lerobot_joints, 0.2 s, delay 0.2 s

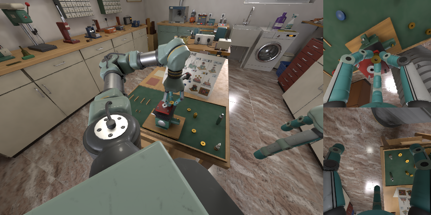R joints 110 14 -76 104 -111 127 140, 383 -3 292, 0 0 -100, 0 100 0, 142, tips 0 -82 147, 71 41 147, -71 41 147. L joints 84 81 -65 128 -128 132 -54, 330 395 171, 0 0 -100, 59 -80 0, 18, tips 0 14 148, 16 -8 146, -16 -8 146. Torso joints 284. Base. Head 59 45. Camera 68 71 542, 37 61 -70, 85 -52 0
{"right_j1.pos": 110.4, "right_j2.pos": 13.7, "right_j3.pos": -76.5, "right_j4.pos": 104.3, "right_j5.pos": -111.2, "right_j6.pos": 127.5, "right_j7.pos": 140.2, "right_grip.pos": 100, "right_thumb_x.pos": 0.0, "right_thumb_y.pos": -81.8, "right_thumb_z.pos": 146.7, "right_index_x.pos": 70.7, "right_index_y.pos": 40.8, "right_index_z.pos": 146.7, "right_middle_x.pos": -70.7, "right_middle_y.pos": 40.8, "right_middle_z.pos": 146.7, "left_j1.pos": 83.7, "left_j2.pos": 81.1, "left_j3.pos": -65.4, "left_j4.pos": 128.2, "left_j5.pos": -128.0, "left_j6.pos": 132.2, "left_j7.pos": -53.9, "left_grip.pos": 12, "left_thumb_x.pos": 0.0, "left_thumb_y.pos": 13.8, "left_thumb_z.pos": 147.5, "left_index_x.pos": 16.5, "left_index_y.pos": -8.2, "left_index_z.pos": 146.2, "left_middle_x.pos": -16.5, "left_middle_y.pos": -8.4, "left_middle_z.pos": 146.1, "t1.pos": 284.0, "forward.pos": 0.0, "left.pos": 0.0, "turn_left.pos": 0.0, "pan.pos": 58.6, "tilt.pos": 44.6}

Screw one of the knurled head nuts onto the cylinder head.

{"right_j1.pos": 110.4, "right_j2.pos": 13.6, "right_j3.pos": -76.6, "right_j4.pos": 104.1, "right_j5.pos": -111.2, "right_j6.pos": 127.5, "right_j7.pos": 140.2, "right_grip.pos": 100, "right_thumb_x.pos": 0.0, "right_thumb_y.pos": -81.8, "right_thumb_z.pos": 146.7, "right_index_x.pos": 70.7, "right_index_y.pos": 40.8, "right_index_z.pos": 146.8, "right_middle_x.pos": -70.7, "right_middle_y.pos": 40.8, "right_middle_z.pos": 146.8, "left_j1.pos": 87.6, "left_j2.pos": 81.9, "left_j3.pos": -69.9, "left_j4.pos": 128.2, "left_j5.pos": -126.5, "left_j6.pos": 130.6, "left_j7.pos": -113.1, "left_grip.pos": 2, "left_thumb_x.pos": 0.0, "left_thumb_y.pos": -1.1, "left_thumb_z.pos": 140.3, "left_index_x.pos": 4.5, "left_index_y.pos": -0.4, "left_index_z.pos": 140.0, "left_middle_x.pos": -3.5, "left_middle_y.pos": -1.4, "left_middle_z.pos": 140.1, "t1.pos": 284.0, "forward.pos": 0.1, "left.pos": 0.1, "turn_left.pos": 0.0, "pan.pos": 58.5, "tilt.pos": 44.6}
